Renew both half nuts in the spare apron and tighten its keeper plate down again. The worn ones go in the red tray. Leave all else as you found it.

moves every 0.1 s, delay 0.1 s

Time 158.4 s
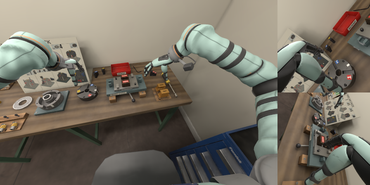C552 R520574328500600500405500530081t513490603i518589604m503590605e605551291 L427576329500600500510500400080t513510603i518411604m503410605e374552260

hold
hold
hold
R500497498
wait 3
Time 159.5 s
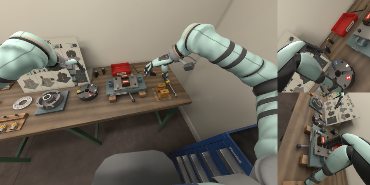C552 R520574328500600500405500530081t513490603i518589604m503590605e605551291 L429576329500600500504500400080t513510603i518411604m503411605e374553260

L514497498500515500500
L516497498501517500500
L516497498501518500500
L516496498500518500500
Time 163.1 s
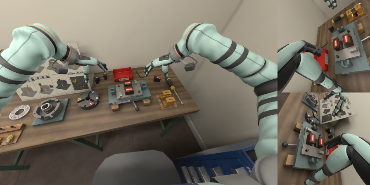C552 R520573328500600501405499530081t513490603i518589604m503590605e605551293 L450573327499600501426500433080t513510603i518411604m503410605e382562272

hold
hold
hold
hold
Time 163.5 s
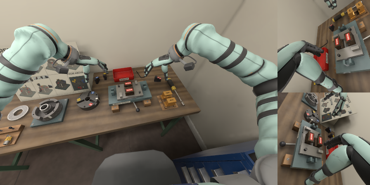C553 R520574327500600500405500530081t513490603i518589604m503590605e605551291 L451574327500600500426500433080t513510603i518411604m503411605e383562269

hold
R500503501e500499501 L500503501e495489499
R499510501e502499502 L500510501e488478496
R500512500e503502502 L500512500e488480496
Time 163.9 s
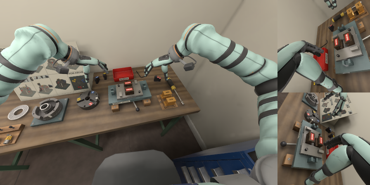C553 R520574327500600500405500530081t513490603i518589604m503590605e605549291 L451574327499600500426500433080t513510603i518411604m503410605e382558269

R501506499e503501502 L500507498e492484496
Re501497501 L500499497e496487497
R500497497 Le499493499
hold
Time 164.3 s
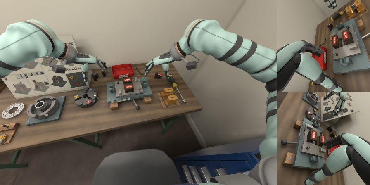C554 R520572325500600500405500530081t513490603i518589604m503590605e607544289 L451572324500600500426500432080t513510603i518411604m503410605e378546265

hold
hold
hold
Li499500500m500511500
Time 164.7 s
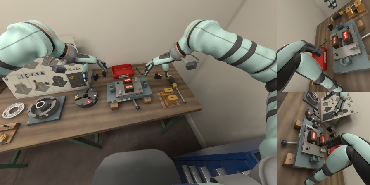C554 R520573325500600500405500530081t513490603i518589604m503590605e607544289 L451572325500600500426500433080t513510603i518411604m503410605e378546265

Li497500500m500533492
Li496500500m501548473
Li496500500m502541461
Lm502522465
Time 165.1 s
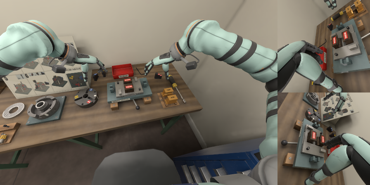C554 R520573325500600500405500530081t513490603i518589604m503590605e607544289 L451572325500600500426500433067t513510603i515411604m504451590e378546265

hold
Lm500501493
Lm500500498
hold
Ri499500500m500489500
Ri497500500m500467492
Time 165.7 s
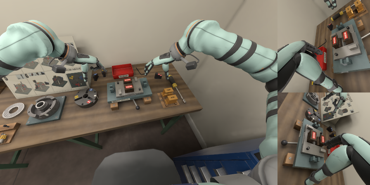C554 R520573325500600500405500530081t513490603i518589604m503590605e607544289 L451572325500600500426500433060t513511603i513412604m505463563e378546265

Ri496500500m501452473
Ri496500500m502459461
Rm502478465
hold
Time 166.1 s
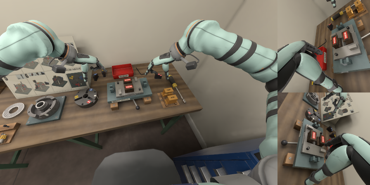C554 R520573325500600500405500530064t513490603i514589604m504543582e607544289 L451572325500600500426500433060t513511603i513412604m505463563e378546265

Rm500499493
Rm500500498
R500499499500502500500t500504501i500495501 L501499500500502500500t500496501i500505501
R498500499500506500500t500510501i500490501 L503500501500506500500t500490501i500510501
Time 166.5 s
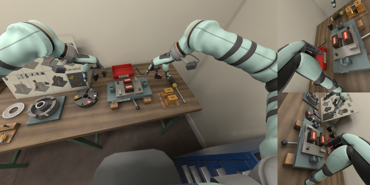C554 R520573325500600500405500530060t513489603i513588604m505537563e607544289 L451572325500600500426500433060t513511603i513412604m505463563e378546265

R495502499500512500500t500511501i500488501 L505502503500511500500t500489501i500512501
R491504500500520500500t500513500i500491499 L509504505500518500500t500487500i500509499
R487506500500526500500t500512500i500492499 L512506507500525500500t500488500i500508499
R485507500500531500500t500512500i500490500 L514507509500530500500t500488500i500510500
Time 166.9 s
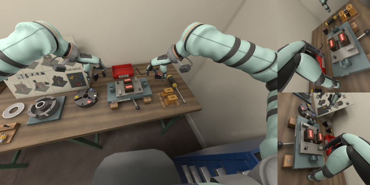C554 R518574325500600500412500548042t513501605i513575606m505537563e606543290 L453574327500600500415500447042t513499605i513425606m505463563e381549268

R484507500501535500500t500513500i500488500 L516508510500533500500t500487500i500512500
R484508500501536500500t500511500i500488500 L517508510501533500500t500489500i500512500
R484508499500536501500t500509500i500495500 L516508510501533500500t500491500i500505500
R484507499500535501500t500499500i500497500 L516508510500534500500t500501500i500503500
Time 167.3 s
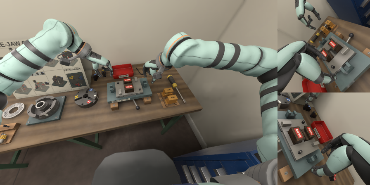C554 R511578326501600500447500585022t513515605i513562605m505537563e597538296 L460578331500600500400500493022t513485605i513438605m505463563e392554279

R484508500500535500500t500505499i500491498m500500499 L516508510500534500500t500495499i500509498m500500499
R485509500500536500500t500499500i500498500 L515510509501533500500t500501500i500502500
R488511499501535500500t500505499i500495499 L512513507501532500500t500495499i500505499
R491517499501532500500t501518495i502484495m500500498 L508518504501529500500t501482495i502516495m500500498
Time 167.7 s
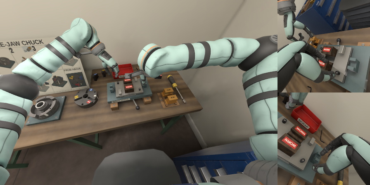C554 R504583326500600499498501600014t513519604i513555605m505537562e579531303 L467583336500600499410501544014t513481604i513445605m505463562e409554289

R495520499500526501500t500501500i500501500m500500501 L504520502501523501500t500499500i500499500m500500501
R498517499500519501500m500500501e479505504 L502517500501517501500t500502501m500500501
R500511499500512500500t499492502 L501510499501510500500
R500504498 L501503498500504500500
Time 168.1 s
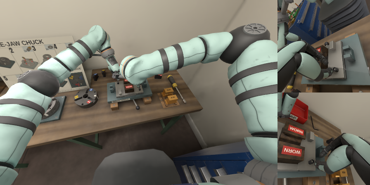C554 R501591326500600500538500593007t513525603i513553604m505537562e565528306 L469591338500600500432500574007t513475603i513447604m505463562e422555294

R500500498 L500499498
hold
hold
R500504499 L500505498t500499500
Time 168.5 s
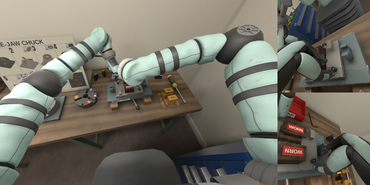C554 R501593326500600500541500591013t513521604i513557605m505537562e563529306 L469593338500600500435501576013t513479604i513443605m505463562e423556294

R500510499t501509498i501493498m500500499 L500511498501500501500t500492498i500505499m500500499
R500512499t500502500i499500500m499500500 L500512498t500498500i499500500m499500500
R500510499501500501500t501508499i501493499m500500499 L500510498t500493499i500505499m500500499
R500506498t502518494i503483494m500500498 L500505498t501485496i502514496m500500498
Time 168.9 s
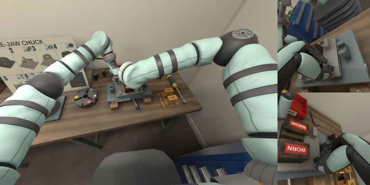C554 R501597326500600500541500591007t513525603i514554604m505537562e563531306 L469597338500600500435499576007t513475604i513445604m505463562e423558294

R501501498500500500500t500501500i500499500m500500501 Lt500499500i500501500m500500501
Rt499493502i498506502m500500501 Lt499506501i499496501m500500501
Rt499491502i497508502 Lt500508501i499492502
Rt499497501i498504501 Lt500504501i500498501
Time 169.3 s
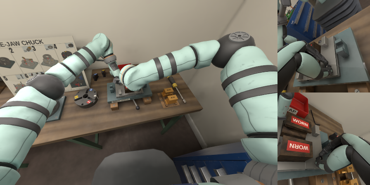C554 R501598326500600500541500591003t513528603i514552604m505537562e563532307 L469598338500600500435499576004t513472604i513448604m505463562e423559293

Rt500506499i500496499m500500499 Li500502501
Rt500503500i500498500m500499500 Li500504500
Rt500505500i500496500m500500501 Li500505500
Ri500497501m500500501 Li500506500
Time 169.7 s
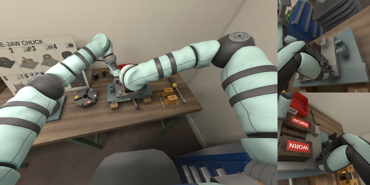C554 R501598326500600500541500591005t513528604i513553605m505537562e563532307 L469598338500600500435499576009t513477605i513447606m505463562e423559293

Rt500503500i501496500
Rt500504500i501495500 Li501506500
Rt500504500 Lt500498499i500503499
Rt500501499i500497499 Lt500494499i501506498m500500499
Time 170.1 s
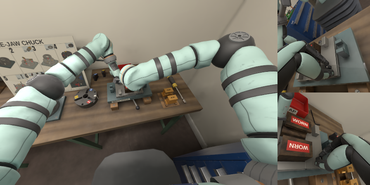C554 R501598326500600500541500591001t513530605i513550606m505537563e563532307 L469598338500600500435499576006t513477605i513452606m505463562e423559293

Rt501505498i501493497m500500498 Lt501490498i502509496m500500497
Rt501509497i502489496m500500497 Lt501490498i502511496
Rt501510497 Lt501491498i502511496m500500497
R499498498500497500500m500500497 L500498499500496500500m500500497
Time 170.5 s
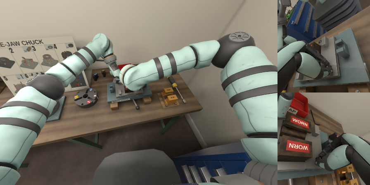C554 R501599326500600500541500591000t513530604i514549605m505537561e563532307 L469598338500600500435499576001t513471604i514453605m505463560e423559293

R499498499500478500500m500500497 L500498498500478500500
R499499499500459500500i501489496 L499499498501459500500m500500497
R500499498500451500500m500500497 L499499499501451500500t501492497
R500498498501449500500 L499498499500449499500
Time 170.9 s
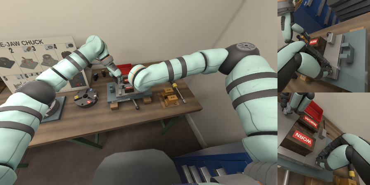C554 R501599326500600499501501600000t512531604i514549605m505537558e572539306 L469599337498600501410498543000t512472604i514454605m505463556e414563290

R500498498501449501500 L499498499501448499500t503492497m500500498
R500499498500449501500m500500498 L499498499501448499500e471507480
R500499498500449500500 L498498498501449499500
R500499498500448500500 L498498498501449499500m500499498
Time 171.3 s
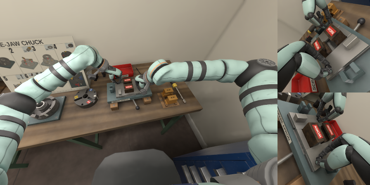C554 R501599326501600500430500571000t513532604i513550606m505537555e590547300 L469598338498600500406499466000t512471603i514453606m505463554e399567281

R499498499499448500500m500501498 L499498498501449499500
R499498499499449501500 L499498498500449499500
R499498498500449501500 L499498498500448499500e511496510
R499498498500449500500 L499498498501448500500t503495499
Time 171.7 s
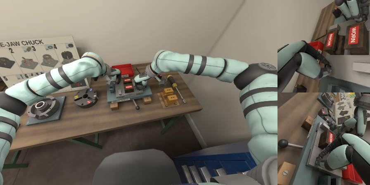C554 R501598326500600500400500501000t513532604i513549605m505538553e592550299 L469598338500600499457499410000t512470603i514452606m505462553e395564279

R499498498500449500500 L499498498501448500500
R499498497500449500500 L500498497501448500500
R500498497500449500500 L500498497500449501500
R500498497500452500500 L500498497500453501500
